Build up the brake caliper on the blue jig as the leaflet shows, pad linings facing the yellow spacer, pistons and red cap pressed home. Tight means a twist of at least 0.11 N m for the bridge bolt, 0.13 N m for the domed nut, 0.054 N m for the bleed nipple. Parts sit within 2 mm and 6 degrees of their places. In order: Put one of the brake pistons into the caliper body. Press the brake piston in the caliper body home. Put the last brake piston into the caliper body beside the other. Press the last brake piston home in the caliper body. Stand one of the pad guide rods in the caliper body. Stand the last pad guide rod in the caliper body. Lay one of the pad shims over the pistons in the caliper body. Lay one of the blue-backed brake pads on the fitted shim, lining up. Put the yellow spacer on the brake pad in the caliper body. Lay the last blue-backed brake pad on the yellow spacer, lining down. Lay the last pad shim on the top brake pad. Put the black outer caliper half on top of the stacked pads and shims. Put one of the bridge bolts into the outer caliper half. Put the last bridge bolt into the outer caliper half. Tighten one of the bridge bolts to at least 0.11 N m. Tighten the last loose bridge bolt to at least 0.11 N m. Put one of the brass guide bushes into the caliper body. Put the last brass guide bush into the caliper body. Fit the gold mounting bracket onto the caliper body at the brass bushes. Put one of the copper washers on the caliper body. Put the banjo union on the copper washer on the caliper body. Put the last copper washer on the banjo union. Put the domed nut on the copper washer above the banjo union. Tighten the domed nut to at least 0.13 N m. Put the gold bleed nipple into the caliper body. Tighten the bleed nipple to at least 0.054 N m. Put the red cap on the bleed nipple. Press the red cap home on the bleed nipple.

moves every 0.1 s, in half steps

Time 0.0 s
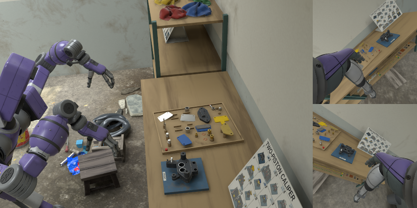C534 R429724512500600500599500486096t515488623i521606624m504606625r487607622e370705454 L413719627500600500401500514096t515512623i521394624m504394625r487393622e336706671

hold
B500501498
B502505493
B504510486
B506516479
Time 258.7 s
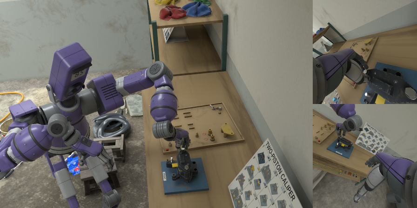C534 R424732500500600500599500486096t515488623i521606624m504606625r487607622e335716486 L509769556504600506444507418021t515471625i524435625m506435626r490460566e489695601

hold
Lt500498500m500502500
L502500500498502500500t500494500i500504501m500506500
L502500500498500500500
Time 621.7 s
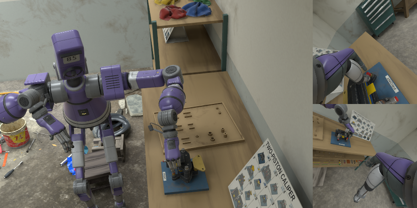C534 R381732536501600500583500444096t515488623i521606624m504606625r487607622e295716562 L497773532507600500496500600008t515470625i515437626m507457570r490459563e504715629

L502496500500502516500
Lm500500502
L500500500500500502500m500499502
hold
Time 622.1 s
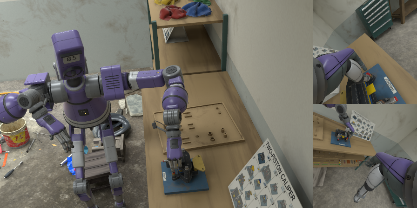C534 R381732536501600500583500444096t515488623i521606624m504606625r487607622e295716562 L497773532500600500497500600007t515469625i515437626m507457573r490460565e504716630

hold
hold
Lt500504501i500494501m499500505
Lt500517502i501481502m499499520
Lt500532501i503468501m498472544r500500501
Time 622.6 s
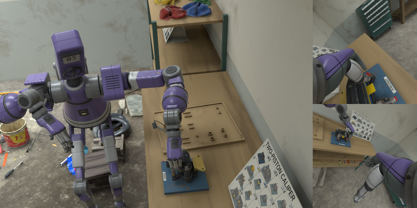C534 R381732536501600500583500444096t515488623i521606624m504606625r487607622e295716562 L497773532500600500497500600015t515474626i515430627m506457580r490460565e504716630

Lt500537498i507465498m499449546
Lt501528496i508475496m501448531
Lm502462508
Lm502480499
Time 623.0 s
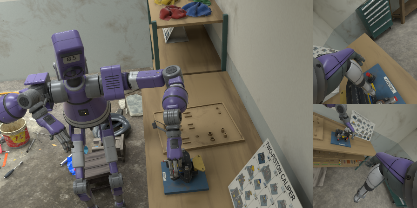C534 R381732536501600500583500444096t515488623i521606624m504606625r487607622e295716562 L497773532500600500497500600094t515510624i523397625m506405626r490460566e504716630

hold
Lt500498501i501500500m500499500
Lt500491501i500505500m500506500
Li500504500
